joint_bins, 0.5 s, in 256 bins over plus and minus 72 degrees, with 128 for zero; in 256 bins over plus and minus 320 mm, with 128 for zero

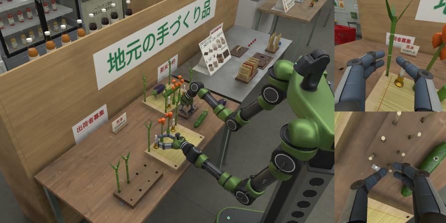R joints 38 23 87 25 -86 128, 541 -541 55, -8 -10 -99, -96 -27 10, 12, tips 0 -15 145, 12 14 146, -12 14 146. L joints -36 12 82 60 -13 33, 669 -144 152, 99 -11 -6, -11 -99 2, 24, tips 0 21 146, 12 -20 146, -12 -20 147. Torso joints 593. Base. Camera 466 1050 1372, 10 -76 -64, -99 -16 3

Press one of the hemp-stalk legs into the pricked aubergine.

128 128 128 128 127 128 0 128 130 128 128 125 128 128 125 128 128 128 128 128 128 128 50 128 128 128 128 128 128 128 128 128 128 128 128 128
